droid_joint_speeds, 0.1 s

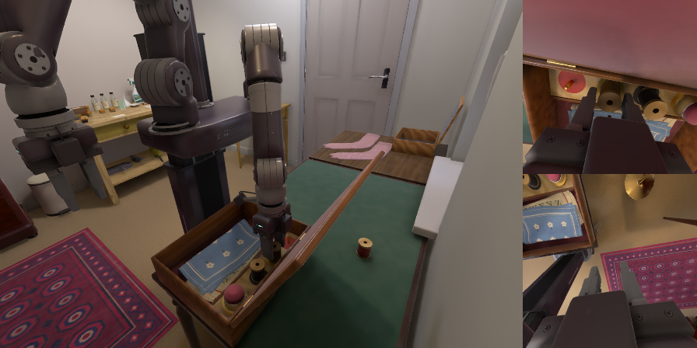R joints 74 -19 56 105 -1 38 -73, 133 -444 1052, -1 0 -100, 0 -100 0, 34. L joints -51 77 -7 87 -1 23 52, 345 -165 811, 0 0 -100, 0 -100 0, 43. Torso joints 789. Base. Camera 611 -526 1269, -56 69 -47, 80 60 -6

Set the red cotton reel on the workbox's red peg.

[0.00, 0.00, 0.00, 0.00, 0.00, 0.00, 0.00, 0.64, 0.01, -0.20, 0.00, 0.16, 0.00, 0.04, -0.02, 0.49, 0.001, 0.000, 0.000, 0.00]
